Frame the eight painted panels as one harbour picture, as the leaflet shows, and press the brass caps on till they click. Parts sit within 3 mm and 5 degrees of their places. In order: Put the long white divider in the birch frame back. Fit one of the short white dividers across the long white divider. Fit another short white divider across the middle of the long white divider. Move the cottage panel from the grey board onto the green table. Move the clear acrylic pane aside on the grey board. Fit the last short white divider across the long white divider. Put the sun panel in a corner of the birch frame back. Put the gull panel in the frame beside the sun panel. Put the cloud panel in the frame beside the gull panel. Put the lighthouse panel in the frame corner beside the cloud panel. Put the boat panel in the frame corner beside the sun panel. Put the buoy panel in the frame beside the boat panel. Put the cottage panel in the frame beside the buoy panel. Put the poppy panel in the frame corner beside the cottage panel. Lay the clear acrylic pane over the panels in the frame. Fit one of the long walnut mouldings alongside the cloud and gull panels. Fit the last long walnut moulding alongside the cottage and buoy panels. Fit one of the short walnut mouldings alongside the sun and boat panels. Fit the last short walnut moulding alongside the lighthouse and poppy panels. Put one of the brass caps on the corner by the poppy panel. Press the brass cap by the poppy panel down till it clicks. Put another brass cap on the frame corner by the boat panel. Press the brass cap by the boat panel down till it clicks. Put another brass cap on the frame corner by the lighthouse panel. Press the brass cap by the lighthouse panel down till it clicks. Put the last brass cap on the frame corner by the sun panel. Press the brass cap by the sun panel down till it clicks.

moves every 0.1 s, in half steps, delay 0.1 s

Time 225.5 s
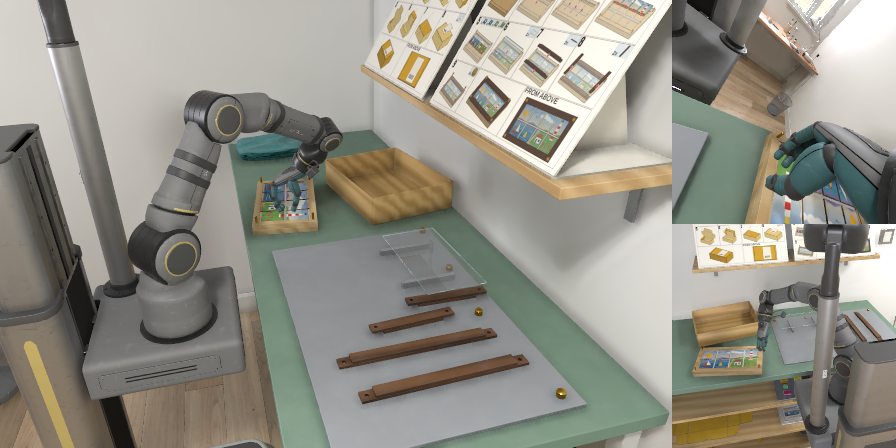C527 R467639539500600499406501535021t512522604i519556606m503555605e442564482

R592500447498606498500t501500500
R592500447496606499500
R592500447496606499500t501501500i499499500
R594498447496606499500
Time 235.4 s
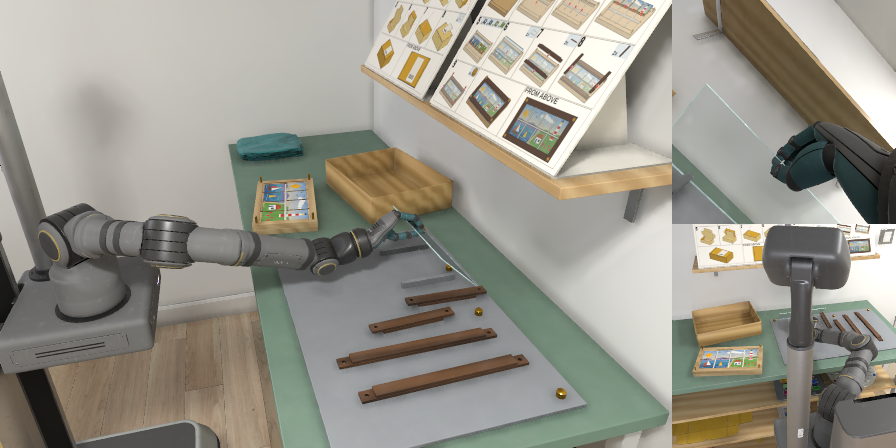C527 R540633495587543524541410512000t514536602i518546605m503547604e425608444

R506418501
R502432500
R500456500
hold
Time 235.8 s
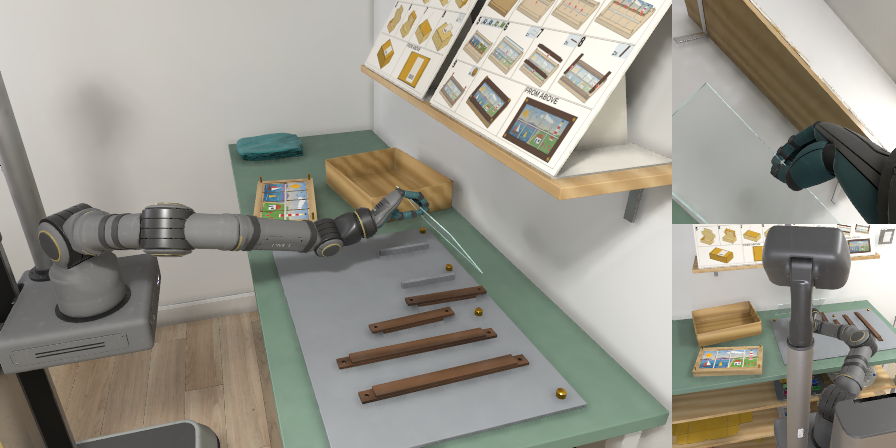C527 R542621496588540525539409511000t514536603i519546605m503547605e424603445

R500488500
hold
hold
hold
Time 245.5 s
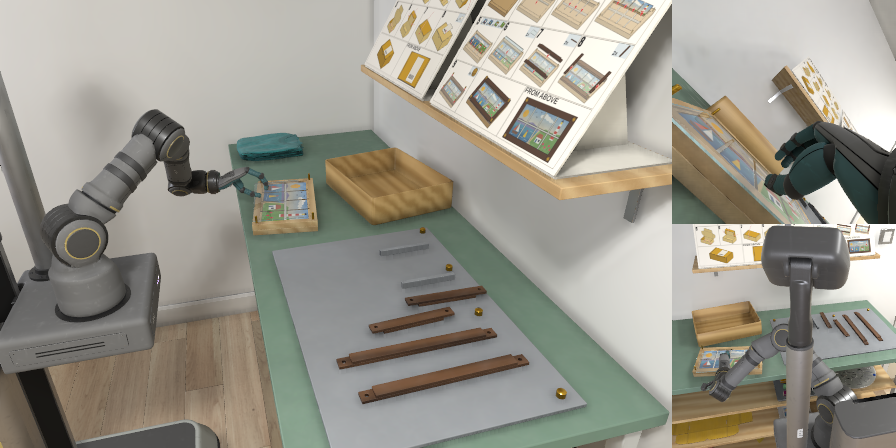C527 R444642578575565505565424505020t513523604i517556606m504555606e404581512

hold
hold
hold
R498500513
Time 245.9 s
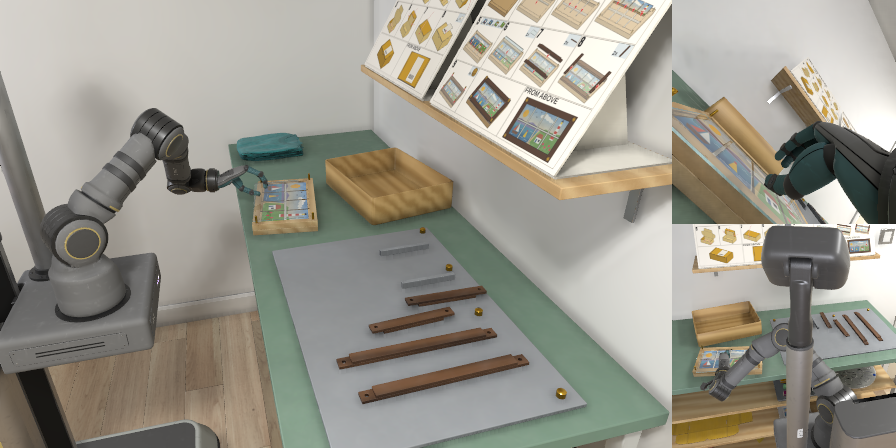C527 R444641578575565505565424505020t513523604i517556606m504555606e404581512

R495500527
R490502550
R487504565502498502500
R486504571
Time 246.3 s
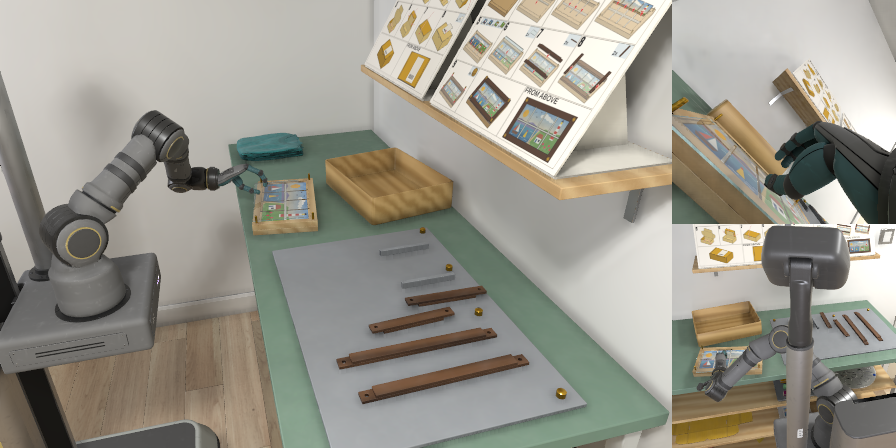C527 R443641583575565505565424505020t513523604i517556606m504555606e403582514

R485506568
R490506557
R493508544
R497506529
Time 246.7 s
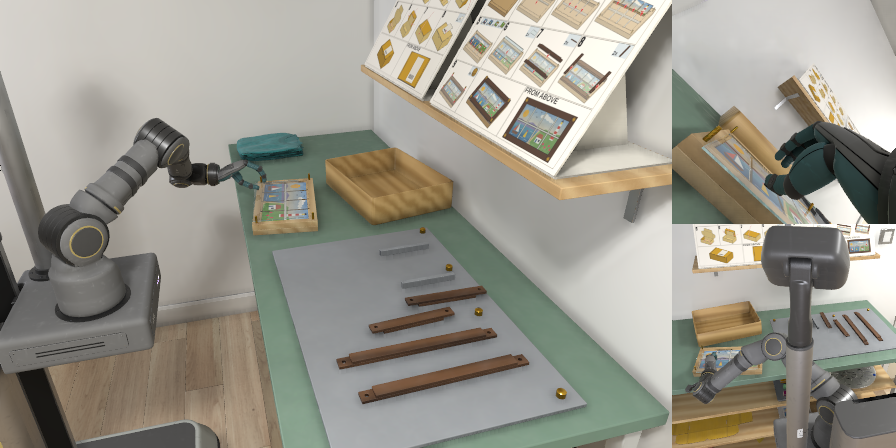C527 R441643593575566506566425505020t513523604i517556606m504555606e401588520

hold
hold
hold
hold
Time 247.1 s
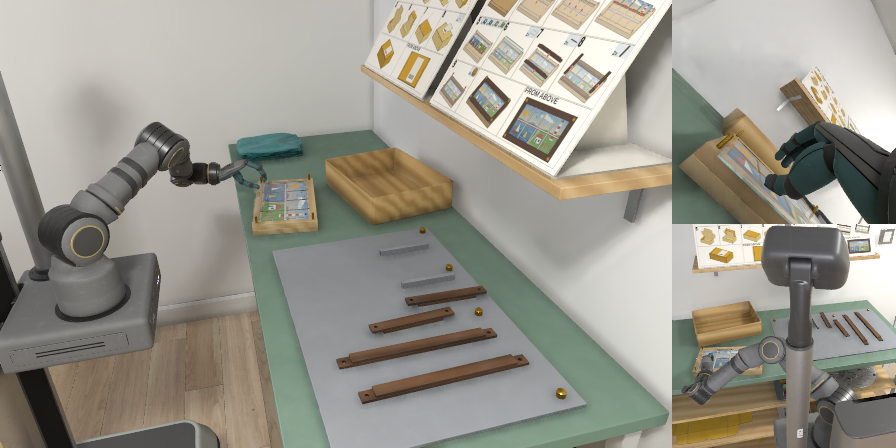C527 R441643596575566506566425505020t513523604i517556606m504555606e400591523

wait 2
R502500498
R502502498
hold
R502504498
R500504500
R500506500
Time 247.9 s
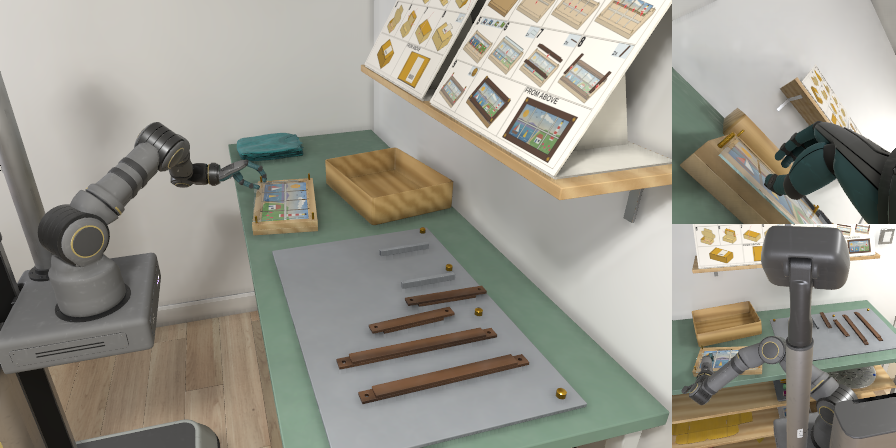C527 R441644596575566507566425505020t513523604i517556606m504555606e400591523

R500506500
R502506498
R502504498
R502504498
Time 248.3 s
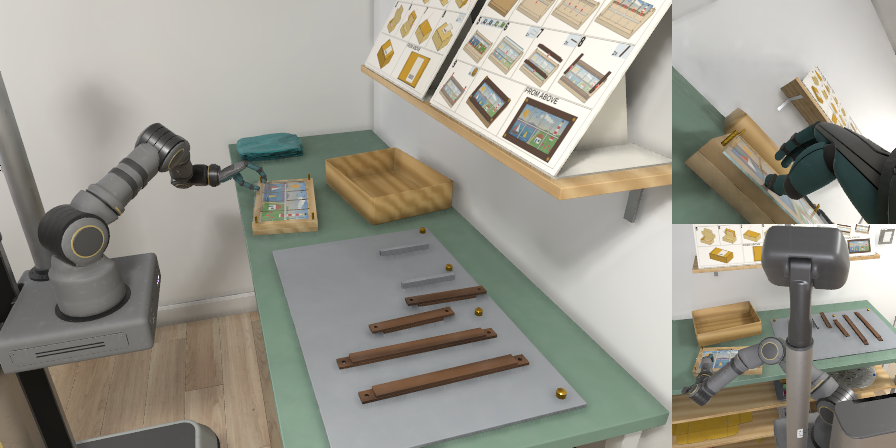C527 R441645596575566507566425505020t513523604i517556606m504555606e400592523

hold
hold
hold
R500494498t499498501
R496486499
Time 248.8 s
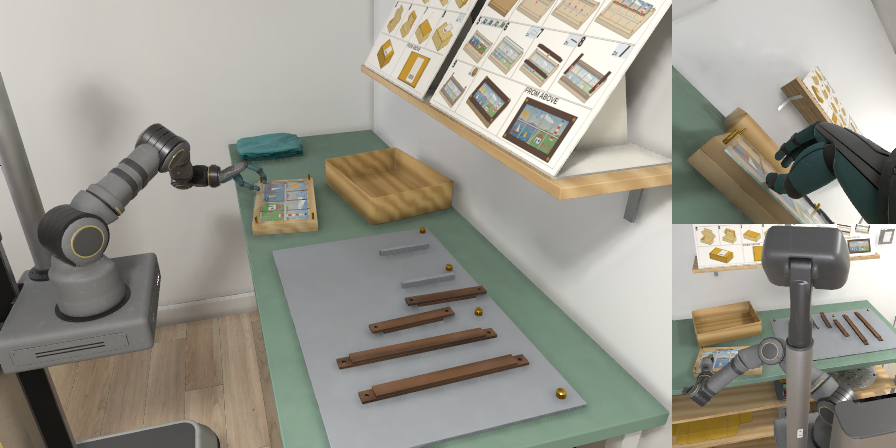C527 R441645596575566507566425505018t513525604i517556606m504555606e400592523

R481486497t499497501
R467488496
R467498496t500500499
R475506494t500501500
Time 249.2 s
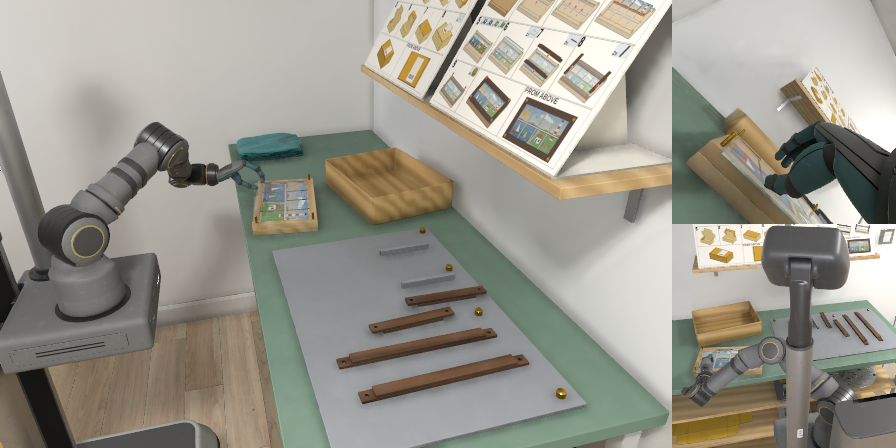C527 R439644596575566507566425505021t512522605i517556606m504555606e399591523

R487508496t500501500
hold
R498502498
hold
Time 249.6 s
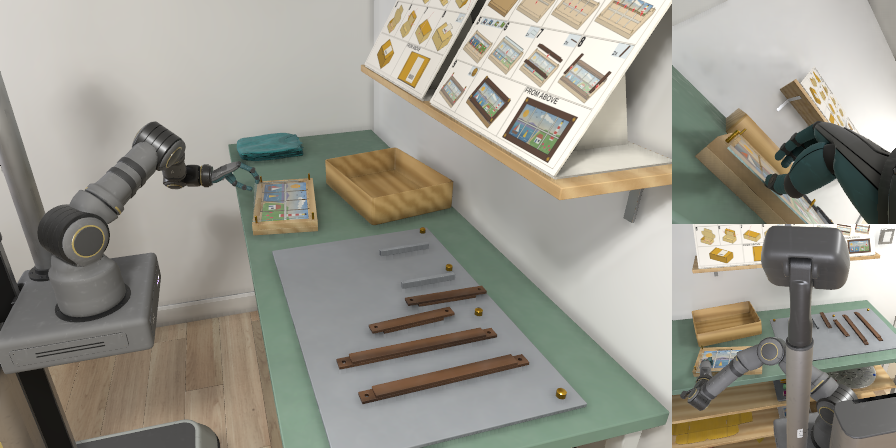C527 R435645595575566507566425505020t513523605i517556606m504555606e398591524

hold
hold
R506500499
R510500498
R514500500
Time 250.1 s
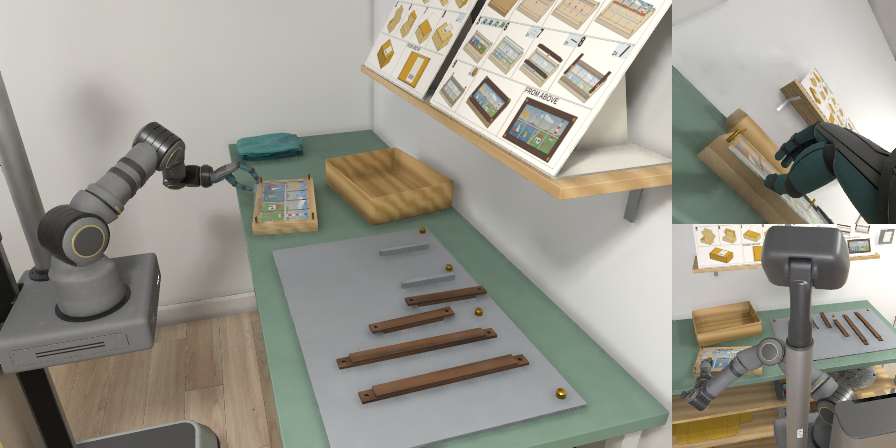C527 R435645595575566507566425505020t513523605i517556606m504555606e398591524

R514500500
R516498499
R514498500
R514498500
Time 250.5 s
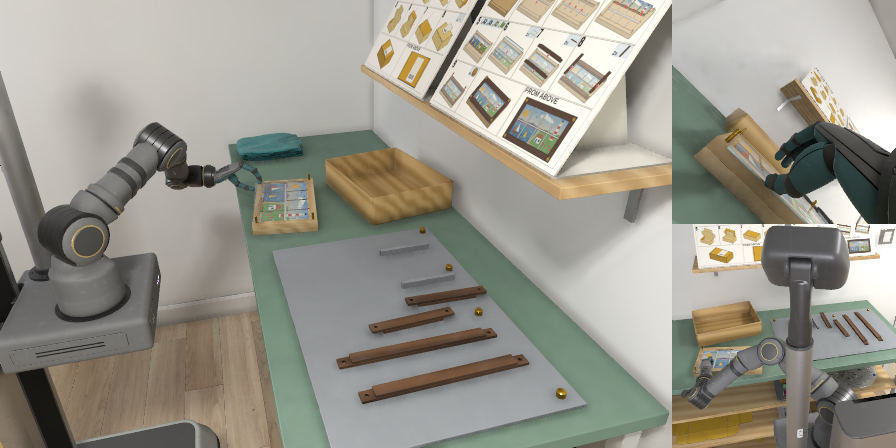C527 R437645596575566506566425505020t513523605i517556606m504555606e399591524

R512498500
R510500500
hold
hold
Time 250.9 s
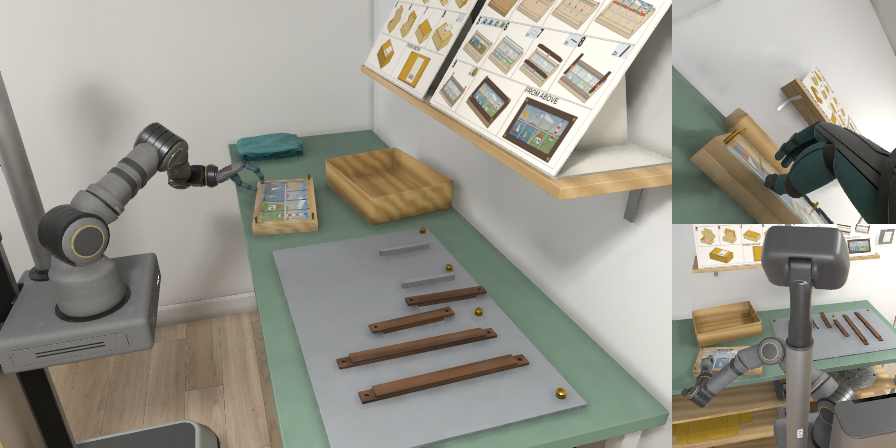C527 R439645596575566507566425505020t513523605i517556606m504555606e399592523

hold
R502498498
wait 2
R497498492498500498500
R495498485
R496498466e513486483
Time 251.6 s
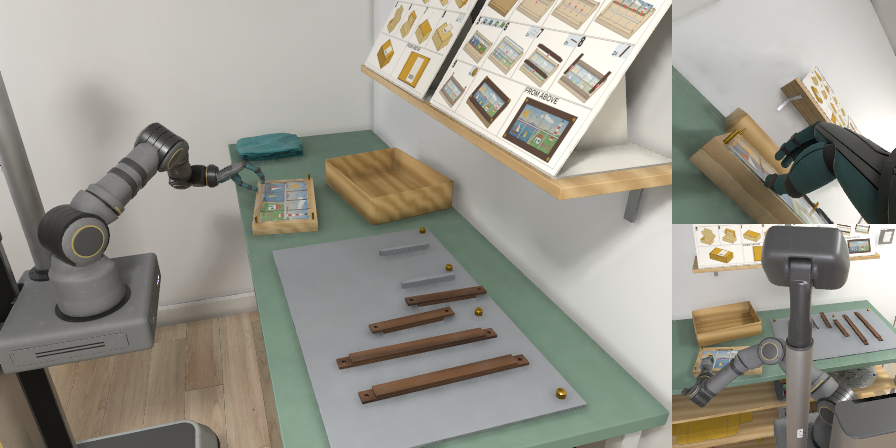C527 R439645596575566506566425505020t513523605i517556606m504555606e399592523

R501498449
R505498434
R507498424
R507498422
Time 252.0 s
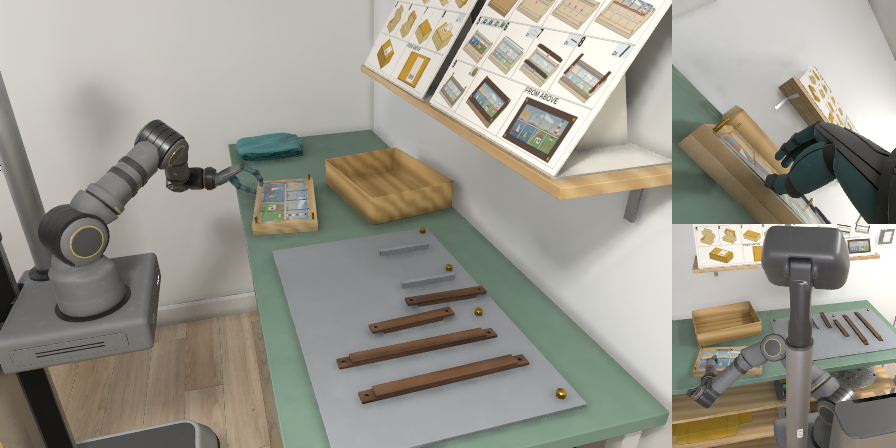C527 R439645590575565506565424506020t513523605i517556606m504555606e401589520

R507498426
R507500438
R506500452
R507500470
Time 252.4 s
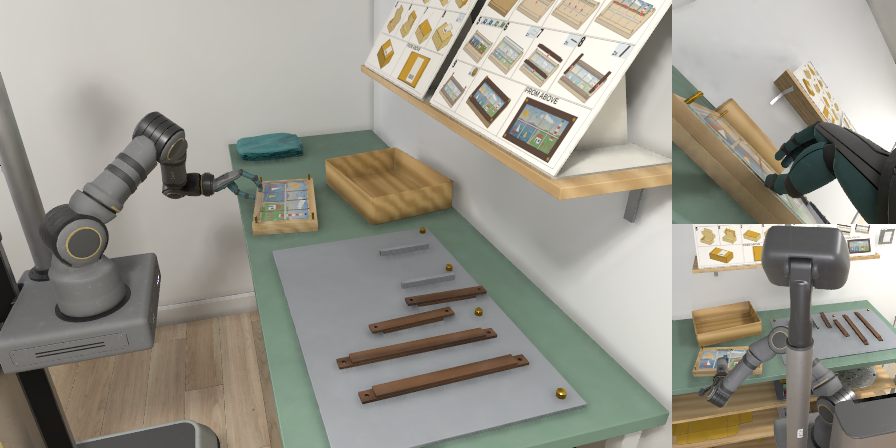C527 R440645579576565506565424506020t513523605i517556606m504555606e403583514

R509500484
R511500492
R515500495
R515498495
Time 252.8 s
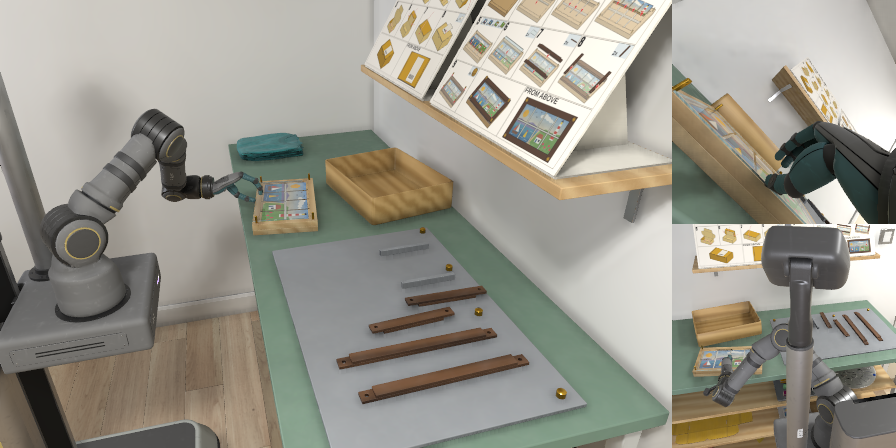C527 R441645576575565506565424506020t513523605i517556606m504555606e404581512

R515498495
R516498497
R516500499
R516500501
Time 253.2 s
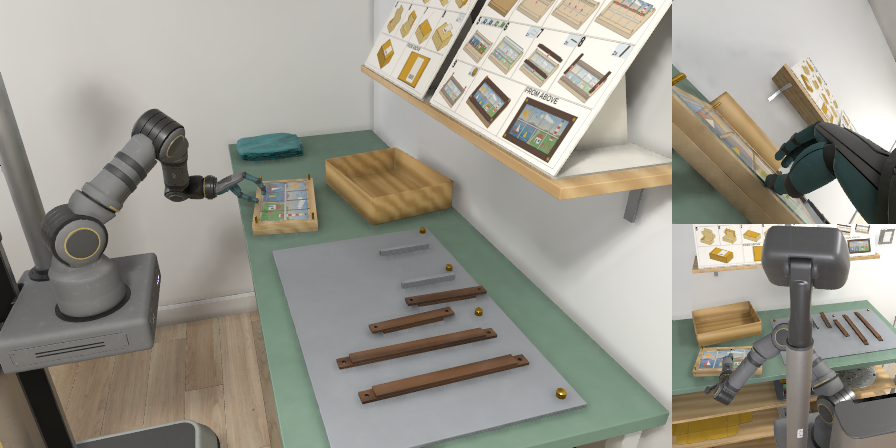C527 R443645575576565506565424506020t513523605i517556606m504555606e404581512

R514500502
R510498500
R506494499
R500490498
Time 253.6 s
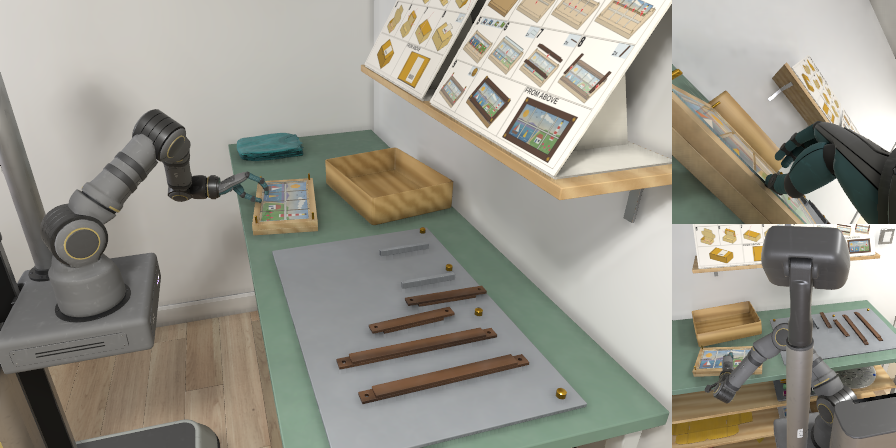C527 R445645575575565506565424506020t512523605i517556606m504555606e405581512

R497484496
R495482497
R495480497
R498484498
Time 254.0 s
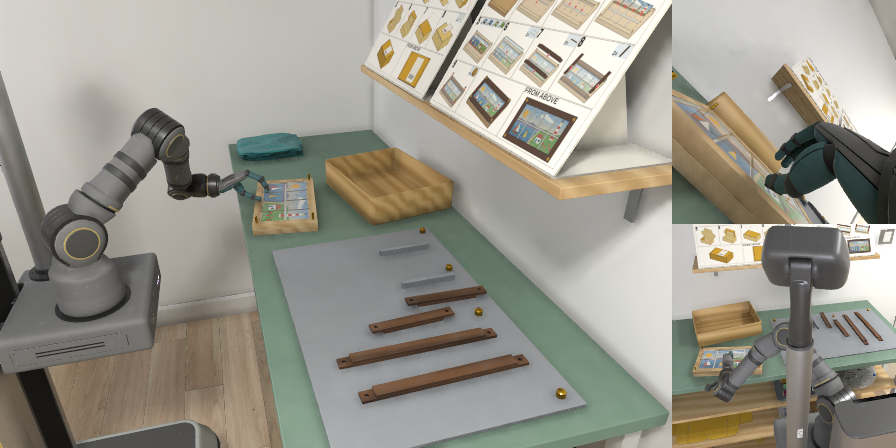C527 R445643575576565506565424506020t512523605i517556606m504555606e404580511

hold
hold
hold
R500498498
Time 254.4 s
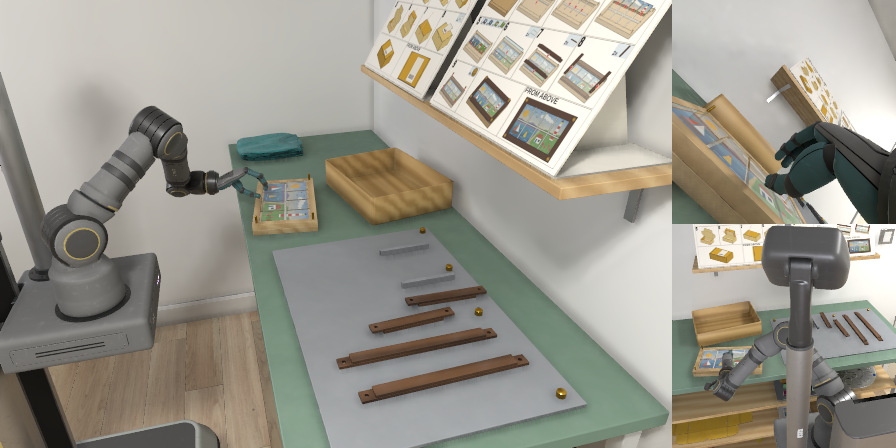C527 R444641575575565506565424506020t512523605i517556606m504555606e404579510

hold
R502496498t500498500i500501500m500502500
R503488495500498500500t500494500i500506500m500506500
R513480492500496502500
R540480475501490504500
R575486454499482506500
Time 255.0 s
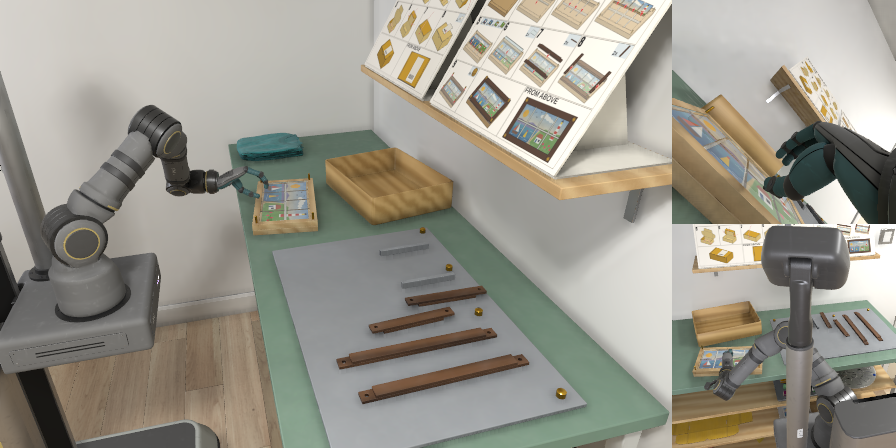C527 R444640575575565506565424506029t512519605i517560606m504560606e404578510

R614492432497474509500
R641496415496468511500e516450392
R658496402496464513500
R662498393496462515500
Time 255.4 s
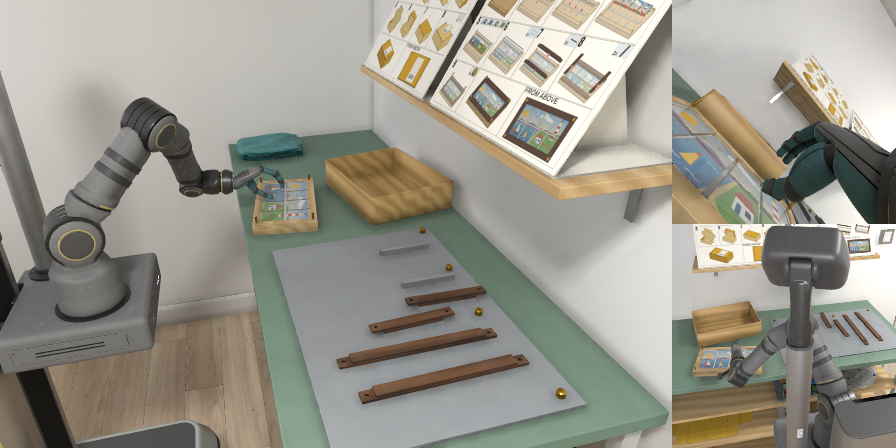C527 R458639568572568514567427514032t512517605i517562606m504561606e405571498

R660498383495460515500
R655500376495462517500
R649500365491474528500
R641500356487490541500
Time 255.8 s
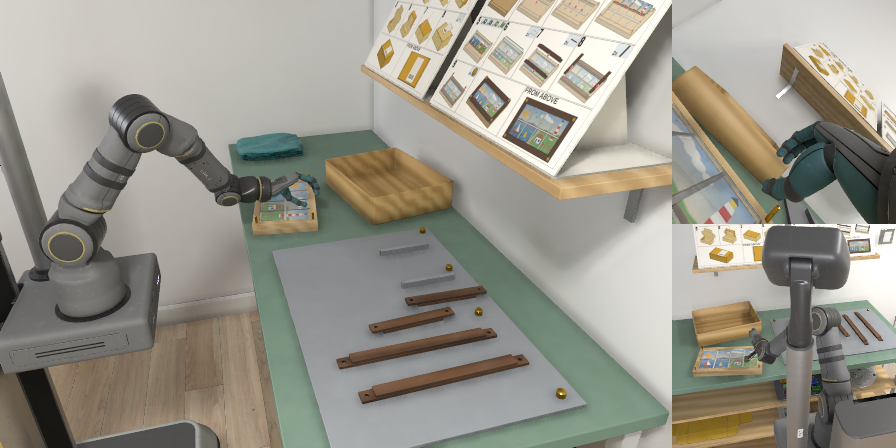C527 R481638553563573526567432528032t512517605i517562606m504561606e406567482

R634500347483508554500
R623500343480522562500
R609498343479528565500
R592492350481530564500
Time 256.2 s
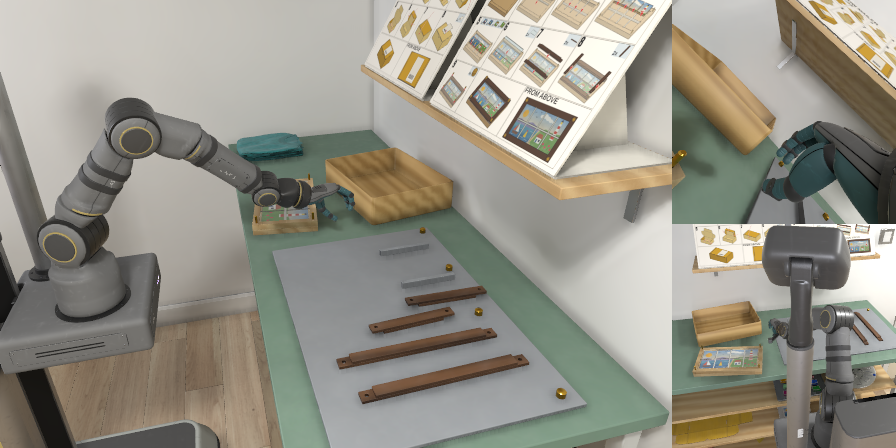C527 R501639530544587521581451533032t512517605i517562606m504561606e407566474

R577486347481530564500e524530567
R565484336479534567500
R544490322480546560500
R524494313484562547500
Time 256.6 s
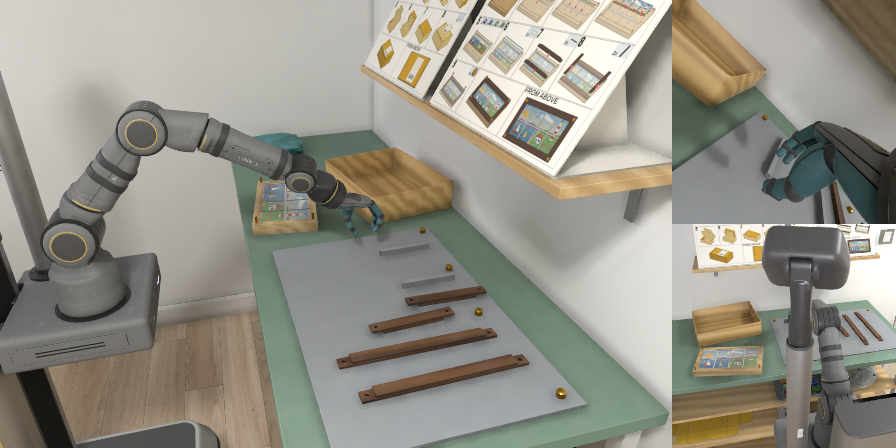C527 R513639507514599508596484523032t512517605i517562606m504561606e410570483

R498496312489580528500
R475498309492592514500
R455500311494598503500
R439500314496600499500
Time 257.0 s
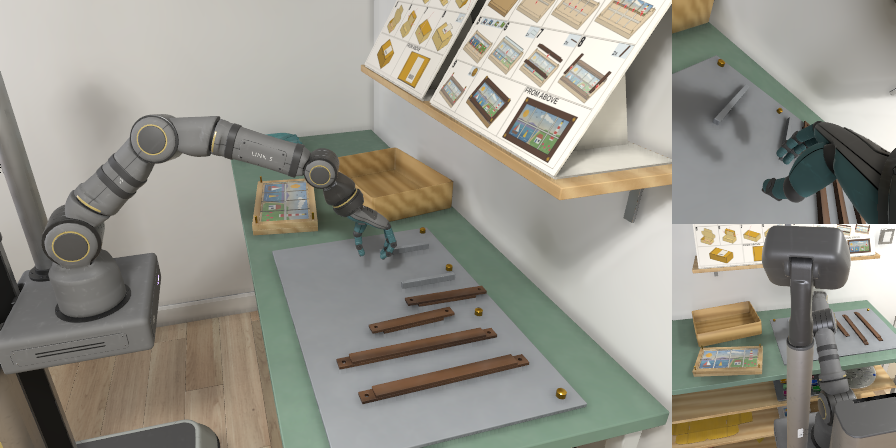C527 R515639479495600501599505488032t512517605i517562606m504561606e414574484

R429500315497598496500
R422500319497598494500
R420500319497598494500
R420500319495598497500
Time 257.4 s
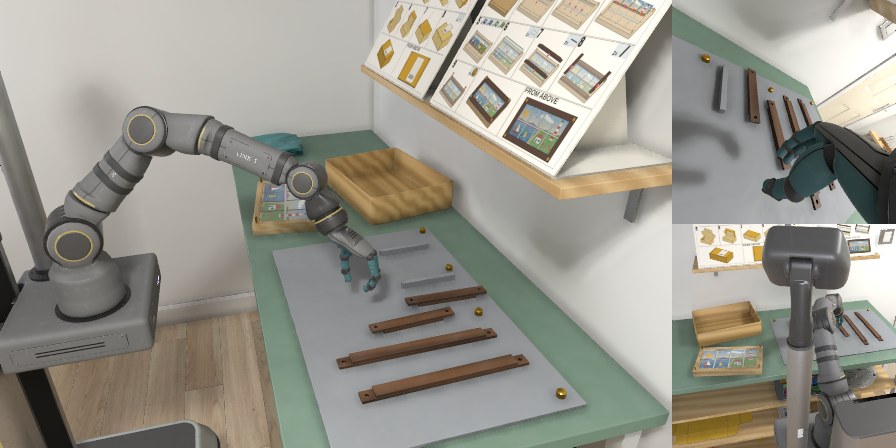C527 R505639452496600502581504442032t512517605i517562606m504561606e411571486

R424502332495592497500
R431502348495582497500
R445502380497566496500
R460500411498548498500
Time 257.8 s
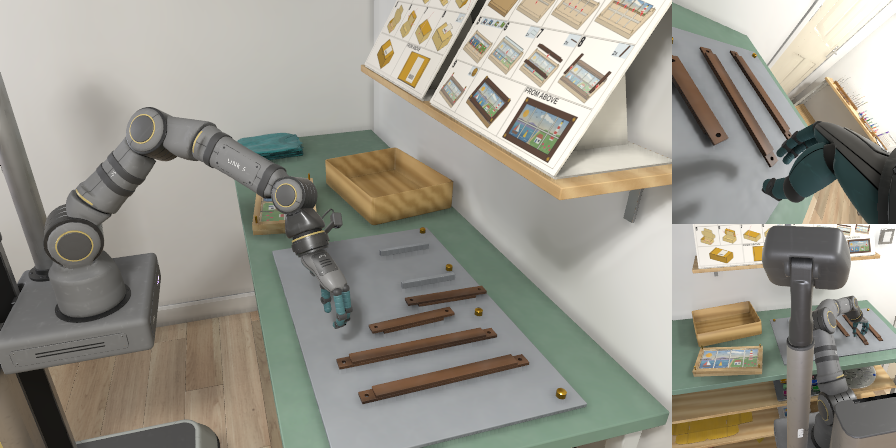C527 R494639427499600501545501411032t512517605i517562606m504561606e413574486

R476500445498530500500
hold
hold
R497500496500502500500
